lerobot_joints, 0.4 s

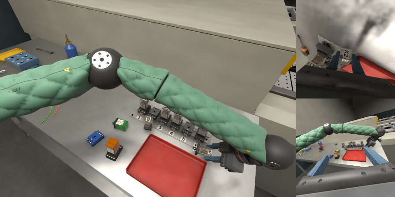R joints 29 31 5 137 -89 70 -8, 591 -187 265, 38 92 -9, 92 -39 -2, 110. L joints 103 9 -122 56 -72 108 7, 933 113 29, -34 49 -80, -58 -78 -23, 35. Torso joints 533. Camera 630 -95 564, 20 70 -68, 97 -25 2
{"right_j1.pos": 28.5, "right_j2.pos": 31.1, "right_j3.pos": 4.7, "right_j4.pos": 136.8, "right_j5.pos": -89.2, "right_j6.pos": 70.3, "right_j7.pos": -8.1, "right_grip.pos": 100, "left_j1.pos": 102.7, "left_j2.pos": 9.1, "left_j3.pos": -122.0, "left_j4.pos": 56.5, "left_j5.pos": -71.8, "left_j6.pos": 108.1, "left_j7.pos": 7.4, "left_grip.pos": 31, "t1.pos": 533.5}

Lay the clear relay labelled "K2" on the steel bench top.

{"right_j1.pos": 28.5, "right_j2.pos": 31.1, "right_j3.pos": 4.7, "right_j4.pos": 136.8, "right_j5.pos": -89.2, "right_j6.pos": 70.3, "right_j7.pos": -8.1, "right_grip.pos": 100, "left_j1.pos": 103.3, "left_j2.pos": 9.2, "left_j3.pos": -121.8, "left_j4.pos": 56.7, "left_j5.pos": -71.7, "left_j6.pos": 108.6, "left_j7.pos": 7.3, "left_grip.pos": 0, "t1.pos": 533.5}
